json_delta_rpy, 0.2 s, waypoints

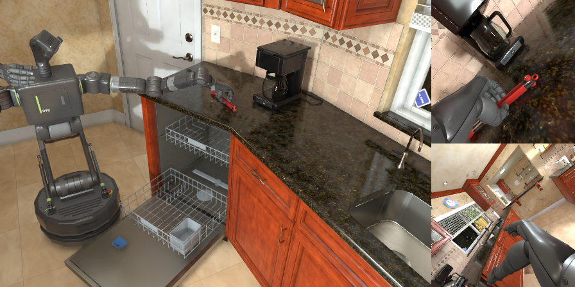R 405 -41 1121, 21 97 -10, 97 -20 13, 96, tips 15 -12 123, 21 106 124, 4 106 125, -13 107 122, -28 104 102. L 439 843 807, -7 20 -98, -7 -98 -19, 12, tips 17 -41 119, 20 -67 124, 4 -69 123, -12 -72 122, -28 -74 109. Camera 1919 -14 1667, -73 40 -55, 46 89 2

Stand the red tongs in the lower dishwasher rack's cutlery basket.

{"right": {"position": {"x": -0.1, "y": -0.3, "z": 0.0}, "rotation": {"roll": 0.0, "pitch": -0.1, "yaw": 0.0}}, "left": {"position": {"x": -0.6, "y": -0.1, "z": 3.2}, "grip": 0.00, "thumb": {"thumb_x": 2.0, "thumb_y": -19.0, "thumb_z": -8.0}, "index": {"index_x": 0.0, "index_y": 23.0, "index_z": -8.0}, "middle": {"middle_x": 0.0, "middle_y": 10.0, "middle_z": -2.0}, "ring": {"ring_x": 0.0, "ring_y": 7.0, "ring_z": 0.0}, "little": {"little_x": 0.0, "little_y": 7.0, "little_z": 0.0}}}
